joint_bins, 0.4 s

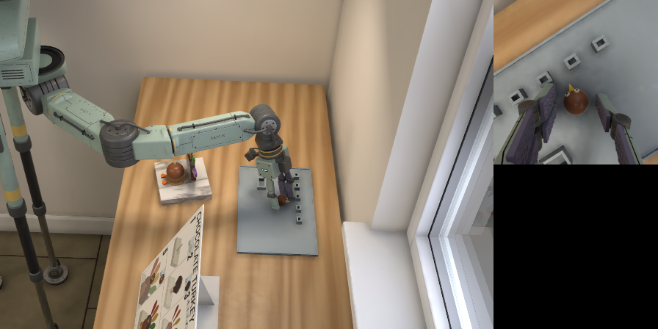R joints 61 98 -89 69 84 -83 51, 841 -333 31, 22 -20 -96, -68 -73 0, 50. Torso joints 608. Base. Camera 467 -1567 1377, 16 70 -69, 98 -17 5

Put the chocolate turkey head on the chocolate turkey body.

128 128 128 128 128 128 128 56 128 128 128 128
